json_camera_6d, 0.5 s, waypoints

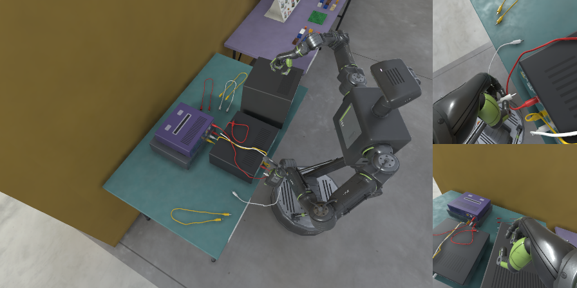R 322 -368 1353, -20 78 59, -87 -43 26, 11, tips 17 29 106, 17 66 108, 6 44 74, -10 40 66, -21 39 59. L 287 174 1425, 5 -8 100, 43 -90 -9, 0, tips 18 -35 106, 19 -56 108, 6 -45 63, -10 -43 56, -22 -42 51. Base. Camera 1391, 0 -51 -86
{"right": {"position": [0.322, -0.368, 1.353], "rotation": [-0.457, 0.457, -0.763, -0.866, -0.426, 0.263], "gripper": 0.011, "thumb": [0.017, 0.029, 0.106], "index": [0.017, 0.066, 0.108], "middle": [0.006, 0.044, 0.074], "ring": [-0.010, 0.040, 0.066], "little": [-0.021, 0.039, 0.059]}, "left": {"position": [0.287, 0.174, 1.425], "rotation": [-0.899, -0.438, 0.016, 0.434, -0.896, -0.092], "gripper": 0.000, "thumb": [0.018, -0.035, 0.106], "index": [0.019, -0.056, 0.108], "middle": [0.006, -0.045, 0.063], "ring": [-0.010, -0.043, 0.056], "little": [-0.022, -0.042, 0.051]}, "base": [0.000, 0.000, 0.000]}

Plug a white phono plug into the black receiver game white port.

{"right": {"position": [0.322, -0.368, 1.354], "rotation": [-0.457, 0.457, -0.763, -0.866, -0.425, 0.264], "gripper": 0.011, "thumb": [0.017, 0.029, 0.106], "index": [0.017, 0.066, 0.108], "middle": [0.006, 0.044, 0.074], "ring": [-0.010, 0.040, 0.066], "little": [-0.021, 0.039, 0.059]}, "left": {"position": [0.263, 0.164, 1.433], "rotation": [-0.898, -0.440, 0.008, 0.437, -0.895, -0.095], "gripper": 0.000, "thumb": [0.020, -0.054, 0.095], "index": [0.023, -0.038, 0.096], "middle": [0.006, -0.045, 0.063], "ring": [-0.010, -0.043, 0.056], "little": [-0.022, -0.042, 0.051]}, "base": [0.000, 0.000, 0.000]}
